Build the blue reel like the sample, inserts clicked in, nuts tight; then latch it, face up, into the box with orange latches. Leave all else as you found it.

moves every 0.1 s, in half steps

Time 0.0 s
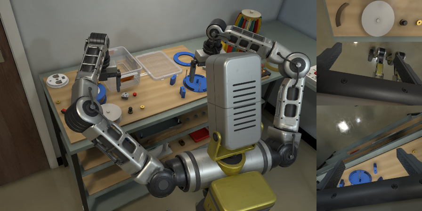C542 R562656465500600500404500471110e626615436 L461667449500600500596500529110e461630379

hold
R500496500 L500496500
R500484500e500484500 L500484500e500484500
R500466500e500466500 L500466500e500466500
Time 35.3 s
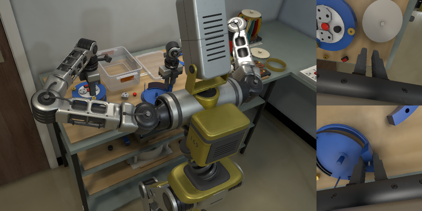C542 R532706513501600500587499550017e598625520 L447681464500600500546500411012e430638395

R500510500
R500512500
R500512500
R500508500
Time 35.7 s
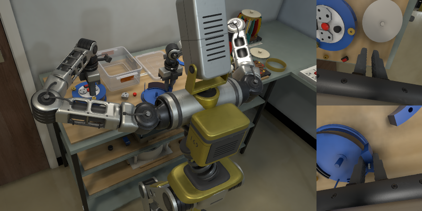C542 R532709513501600500587499550017e597626520 L447681464500600500546500411012e430638395

R500504500
hold
hold
R500500500
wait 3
R500500500500500500510
R500500500500500500509
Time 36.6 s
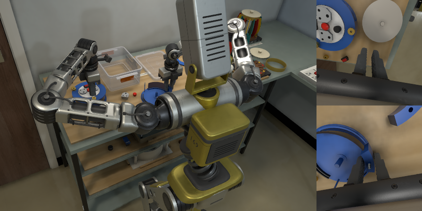C542 R532709513501600500587499550027e597626520 L447681464500600500546500411012e430638395

hold
hold
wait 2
R500488500500500500503
R502470501
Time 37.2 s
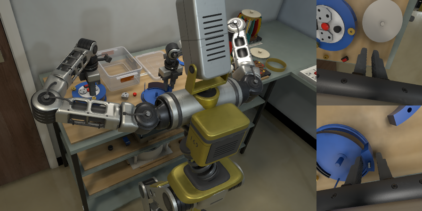C542 R532707513501600500587499550029e598625520 L447681464500600500546500411012e430638395

R506440502500502500500
R519422508500504500500
R555442525500508500500
R592476545500514500500
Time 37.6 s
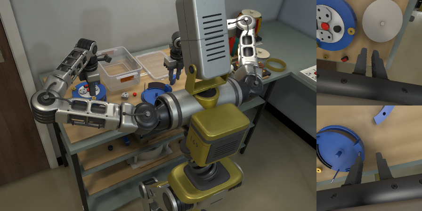C542 R540694517501600500589499546029e606621518 L447681464500600500546500411012e430638395

R612496556500520500500e611510485
R615500556500520500500e610514477
R613502555500520500500
R613502555500520500500
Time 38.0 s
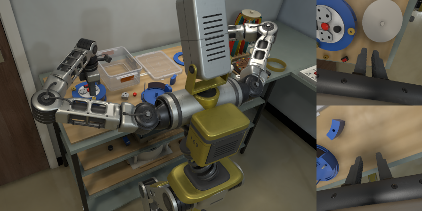C542 R564694529499600500595501532029e630624514 L447681464500600500546500411012e430638395

R613502555500518500500e594552468
R613502555500518497500
R615502556500520497500
R610502555501520498500e559548463
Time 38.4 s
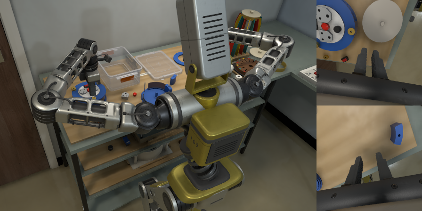C542 R591695542500600500599500517029e652637504 L447681464500600500546500411012e430638395

R603506551501518498500
R586512543500516500500
R551520526
R518526510
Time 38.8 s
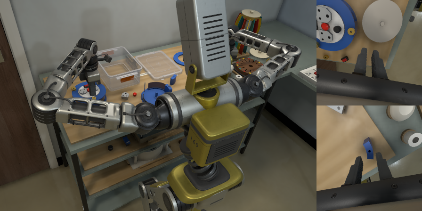C542 R603698548499600499600501510029e657642500 L447681464500600500546500411012e430638395

R500520503
R497508500501500498500
hold
hold
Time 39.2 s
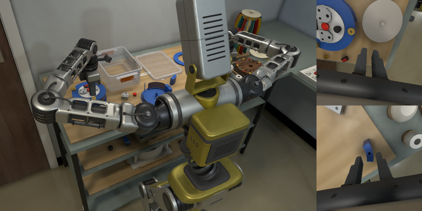C542 R603700548500600500600500510029e657643500 L447681464500600500546500411012e430638395

R500510500
R500524500
R502534501
R502538501
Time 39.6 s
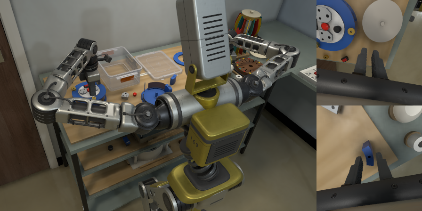C542 R603706548500600500600500510029e657644501 L447681464500600500546500411012e430638395

R500534500
R498526499
R500514500
hold
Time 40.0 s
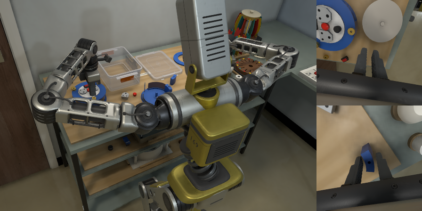C542 R603710548500600500600500510029e657645501 L447681464500600500546500411012e430638395

hold
hold
R500500500500500500471
hold
R500500500
